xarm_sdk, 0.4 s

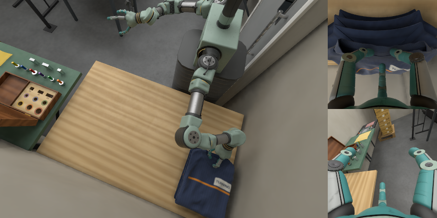R 660 -35 1074, 94 12 -31, -16 -64 -75, 130, tips 0 -73 147, 63 36 147, -63 37 147. L -189 615 882, 4 53 -85, -91 -33 -25, 42, tips 0 29 147, 24 -16 146, -26 -15 147. Base. Camera 144 711 1822, 6 -32 -94, -96 -29 4
right.set_servo_cartesian([660.4, -35.3, 1073.6, -112.3, -36.0, -69.0])
right.set_gripper_position(777)
right.move_thumb(0.0, -73.4, 146.8)
right.move_index(62.9, 36.3, 146.9)
right.move_middle(-62.9, 36.6, 147.2)
left.set_servo_cartesian([-189.0, 614.8, 882.0, -163.3, 27.8, -62.0])
left.set_gripper_position(253)
left.move_thumb(0.0, 28.5, 146.5)
left.move_index(24.4, -16.0, 146.0)
left.move_middle(-25.8, -15.0, 146.7)
base.move(0.0, 0.0, 0.0)

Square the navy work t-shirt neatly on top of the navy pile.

right.set_servo_cartesian([660.1, -34.9, 1073.9, -112.3, -36.0, -69.0])
right.move_thumb(0.0, -73.3, 146.8)
right.move_middle(-62.9, 36.7, 147.3)
left.set_servo_cartesian([-187.8, 608.9, 876.9, -162.8, 27.4, -61.3])
left.set_gripper_position(287)
left.move_thumb(0.0, 33.5, 147.5)
left.move_index(30.4, -10.8, 147.5)
left.move_middle(-26.0, -15.3, 146.8)
base.move(0.1, -0.2, 0.0)
